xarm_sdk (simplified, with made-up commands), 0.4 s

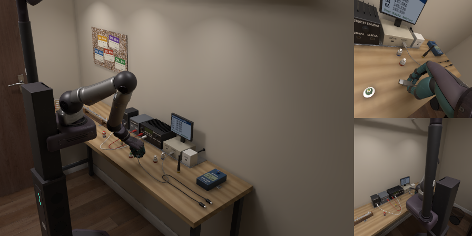R 350 -148 70, 10 7 -99, 71 -70 2, 8, tips 15 33 124, 24 56 126, 7 56 125, -10 43 56, -22 42 51. Base. Camera -537 -1418 969, 62 67 -40, 74 -67 4
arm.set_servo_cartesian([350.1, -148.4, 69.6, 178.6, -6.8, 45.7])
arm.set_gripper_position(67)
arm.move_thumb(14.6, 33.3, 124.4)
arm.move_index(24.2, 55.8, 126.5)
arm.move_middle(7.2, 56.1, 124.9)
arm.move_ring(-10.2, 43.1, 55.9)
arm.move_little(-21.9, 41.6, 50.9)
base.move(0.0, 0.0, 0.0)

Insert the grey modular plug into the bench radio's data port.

arm.set_servo_cartesian([392.2, -96.9, 88.4, 179.6, -12.0, 16.5])
arm.set_gripper_position(0)
arm.move_thumb(17.5, 58.0, 114.6)
arm.move_index(20.8, 41.3, 120.9)
arm.move_middle(5.9, 46.7, 120.6)
arm.move_ring(-10.3, 43.7, 55.6)
arm.move_little(-21.2, 40.9, 51.4)
base.move(-0.1, 0.1, 0.0)
